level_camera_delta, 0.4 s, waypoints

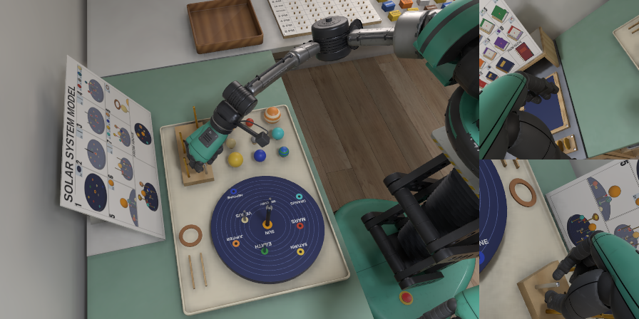R -103 842 531, -14 98 16, -73 1 -69, 7, tips 15 31 124, 16 62 125, 7 44 74, -10 41 66, -21 39 59. L 293 591 111, 0 100 0, 94 0 35, 96, tips 15 12 123, 21 -106 124, 4 -106 125, -12 -107 122, -28 -104 102. Base. Camera 911, -1 84 54, 100 2 0

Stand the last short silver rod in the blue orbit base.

R500502500500500500493t500505500i500495500r500500500l500500500 L500500500 B500500500
